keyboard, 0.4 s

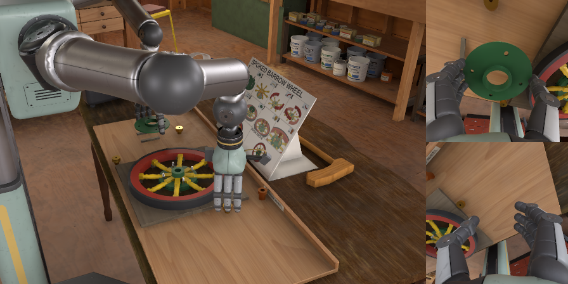R 36 660 893, 0 100 0, -10 0 -99, 64, tips 0 -42 145, 23 40 146, 0 40 146, -23 40 147. L -218 722 1410, -1 100 1, 58 2 -81, 115, tips 0 68 146, 23 -61 147, 0 -65 147, -23 -62 147. Base. Camera 1587, 0 49 87, 100 0 0

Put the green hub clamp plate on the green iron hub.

R> d1 f1 s1 x1 L> d46 s102 x15
